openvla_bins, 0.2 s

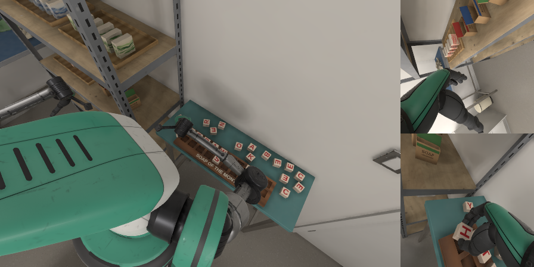R -108 -12 936, -10 51 85, -9 -86 50, 31, tips 15 22 124, 24 68 126, 6 69 125, -10 41 57, -22 41 52. L -619 -120 808, -72 52 46, 2 68 -73, 96, tips 15 12 123, 21 -106 124, 4 -106 125, -13 -107 122, -28 -104 102. Base. Camera 879, 5 -52 -85

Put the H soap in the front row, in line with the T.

142 136 124 130 106 91 43 128 128 128 128 128 128 128 128 128 128 128 128 128 128 128 128 128 128 128 128 128 255 128 128 128 128 128 128 128 128 128 128 128 128 128 128 128 128 128 128
